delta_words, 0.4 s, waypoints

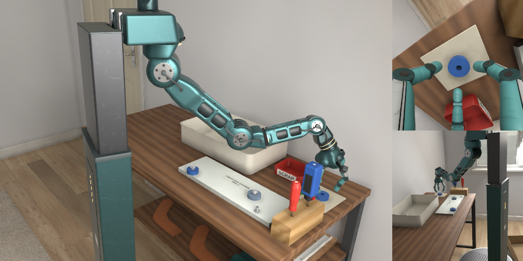R 480 709 1113, 0 100 0, -94 0 35, 62, tips 0 -40 153, 34 20 152, -34 20 152. Base. Camera 1548, 0 41 91, 100 -1 0

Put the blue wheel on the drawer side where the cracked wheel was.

R left 4 down 39 away 1 tipaway 0 open 1t500500500i500500500m500500500
